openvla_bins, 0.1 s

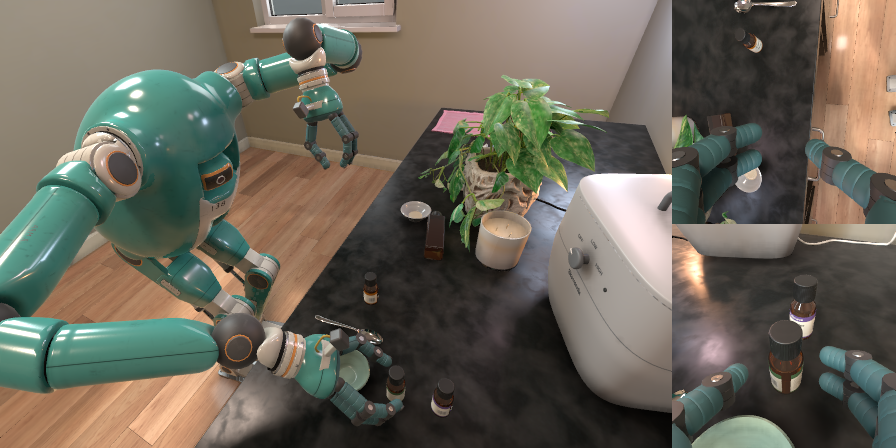R 77 244 511, 89 37 26, -1 60 -80, 56, tips 0 -37 145, 12 36 147, -12 36 147. L -2 -135 704, 26 90 34, -82 2 57, 34, tips 0 26 145, 12 -25 147, -12 -25 146. Camera 552, -8 -78 -62

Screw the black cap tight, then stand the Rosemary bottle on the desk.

120 122 123 129 126 132 121 128 128 128 128 128 128 128 128 128 128 128 128 128 128 128 69 128 128 128 128 128 128 128 128 128
